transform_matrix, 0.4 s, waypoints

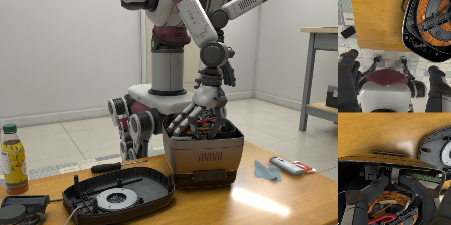R 695 -222 172, -1 -9 -100, -12 -99 9, 20, tips 0 -20 145, 23 103 129, 0 17 146, -23 103 129. L 460 -26 273, 0 0 -100, 0 -100 0, 126, tips 0 76 145, 23 -74 147, 0 -74 147, -23 -74 147. Camera 1438 -738 477, -85 45 -26, 47 88 1
right matrix: 0.992 -0.123 -0.009 0.695 -0.123 -0.988 -0.094 -0.222 0.003 0.095 -0.995 0.172; gripper: 0.020; thumb: 0.000 -0.020 0.145; index: 0.023 0.103 0.129; middle: 0.000 0.017 0.146; ring: -0.023 0.103 0.129
left matrix: 1.000 0.000 0.001 0.460 0.000 -1.000 -0.001 -0.026 0.001 0.001 -1.000 0.273; gripper: 0.126; thumb: 0.000 0.076 0.145; index: 0.023 -0.074 0.147; middle: 0.000 -0.074 0.147; ring: -0.023 -0.074 0.147

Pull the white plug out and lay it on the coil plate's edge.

right matrix: 0.992 -0.123 -0.012 0.690 -0.124 -0.988 -0.091 -0.221 0.000 0.092 -0.996 0.169; gripper: 0.021; middle: 0.000 0.020 0.148
